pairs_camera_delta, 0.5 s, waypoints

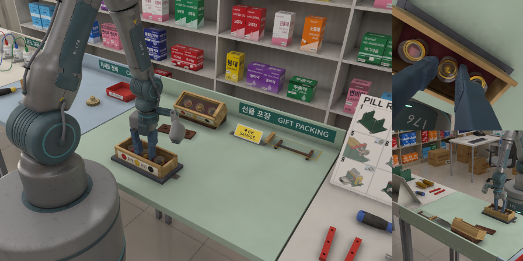R -154 79 1171, -2 85 52, 94 20 -29, 33. Base. Camera 1574, 2 -85 -52

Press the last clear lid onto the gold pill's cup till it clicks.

position x=+0 y=+10 z=+6 grip=-7 | base forward=+0 left=+0 turn_left=+0.0
